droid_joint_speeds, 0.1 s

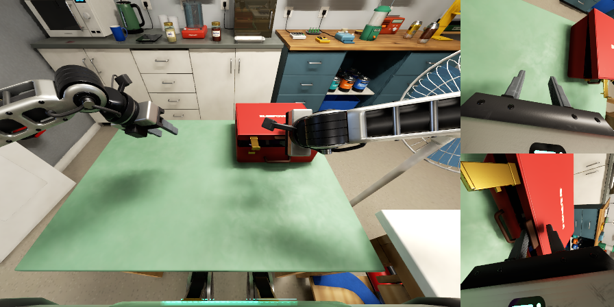R joints 103 48 -118 128 -144 68 7, 480 -170 140, 72 0 -70, 70 0 72, 37. L joints 72 63 -71 119 -108 66 52, 472 193 161, 45 -31 -84, -14 -95 27, 48. Torso joints 393. Base. Head 0 49. Camera 118 0 463, 66 0 -75, 0 -100 0

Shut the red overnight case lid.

[-0.05, -0.01, -0.01, -0.02, 0.03, -0.02, -0.01, 0.67, 0.00, 0.00, 0.00, 0.00, 0.00, 0.00, 0.00, 0.56, 0.000, 0.000, 0.000, 0.00, 0.00, 0.00]
